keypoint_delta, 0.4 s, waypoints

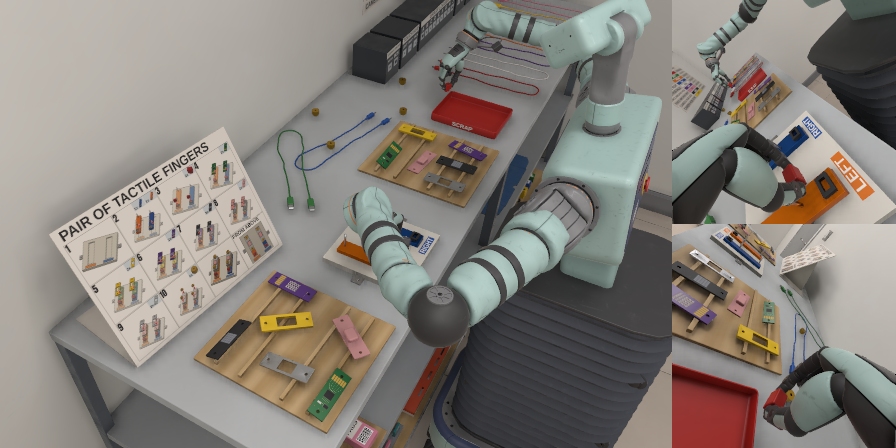R 333 895 1566, -3 100 -2, -86 -3 -51, 6, tips 13 27 104, 13 54 105, 6 38 53. L 129 917 931, 5 100 1, -43 3 -90, 7, tips 14 -26 104, 14 -53 105, 5 -38 53. Base. Camera 1847, 1 68 74, 100 -1 0

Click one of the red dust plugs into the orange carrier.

R500500500494500497505500503t502515495i502485495m500500500 L508523496505500504502501491t502483494i502516494m500500500 B500500500
